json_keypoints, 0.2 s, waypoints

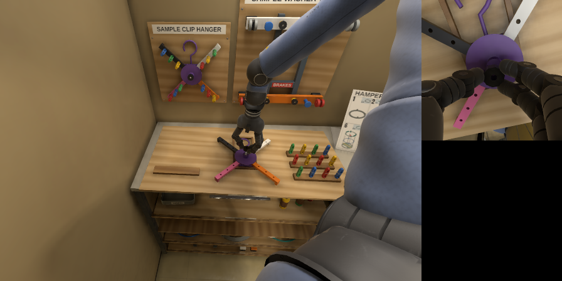R 598 -542 922, 2 1 -100, -83 -55 -2, 17, tips 0 -21 176, 15 19 177, -15 19 178. Base. Head -32 41. Camera 139 -66 1544, 63 -39 -67, -53 -85 -1
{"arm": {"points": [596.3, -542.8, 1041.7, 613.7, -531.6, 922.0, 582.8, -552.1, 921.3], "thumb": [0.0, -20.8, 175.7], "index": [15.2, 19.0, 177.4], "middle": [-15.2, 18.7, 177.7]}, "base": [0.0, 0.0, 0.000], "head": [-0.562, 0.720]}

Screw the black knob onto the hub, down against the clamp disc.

{"arm": {"points": [594.9, -543.9, 1026.4, 606.2, -536.7, 906.7, 587.4, -549.1, 906.3], "thumb": [0.0, -9.0, 170.9], "index": [15.2, 10.0, 174.4], "middle": [-15.2, 7.7, 173.7]}, "base": [0.6, -0.5, 0.000]}
